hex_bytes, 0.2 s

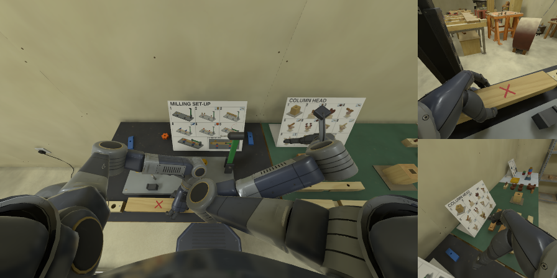R 340 413 294, -11 77 63, 98 0 17, 96, tips 15 -12 123, 21 106 124, 4 106 125, -13 107 122, -28 104 102. L -174 693 124, -54 84 1, 2 0 100, 50, tips 15 -15 124, 23 -79 126, 6 -79 125, -10 -41 57, -21 -40 52. Base. Head 0 54. Camera 716, 0 81 58, 100 0 0

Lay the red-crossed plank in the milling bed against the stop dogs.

80080080080080080000080080080080080080080080080080080080080080080089380970F8AF7F96F1A24800800800800800800800800800800800800800800800800800800800800
